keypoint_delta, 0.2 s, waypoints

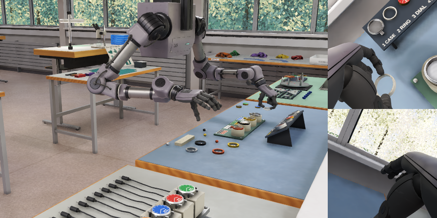R 179 373 1427, 59 78 -20, 60 -59 -54, 96, tips 15 -12 123, 26 105 124, 5 106 125, -16 106 122, -40 102 103. L 586 501 1998, 1 100 0, -76 1 65, 22, tips 16 -21 108, 23 -72 109, 5 -44 66, -12 -41 59, -27 -39 54. Base. Camera 563, 0 24 97, 100 -1 0

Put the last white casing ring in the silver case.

R500500500t500500500 L456500468511500490488500509t501496499i500502499m500500500r500500500l500500500 B500500500
